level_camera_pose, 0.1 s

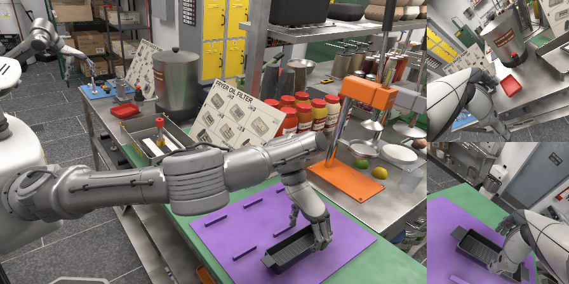R 275 593 547, 2 100 0, 55 -1 -83, 71, tips 12 8 134, 25 94 135, 6 95 135, -11 96 132. L -582 443 1285, 0 100 0, -72 0 -69, 104, tips 9 10 133, 25 -112 135, 7 -113 135, -11 -113 131. Base. Camera 676, 2 51 86, 100 -4 0
R569648387502600500555499417071t500500500i500500500m500500500r500500500 L355611571500600500428500431104t500500500i500500500m500500500r500500500 B500500500

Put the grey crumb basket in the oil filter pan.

R566649387500600500555500416071m500501500
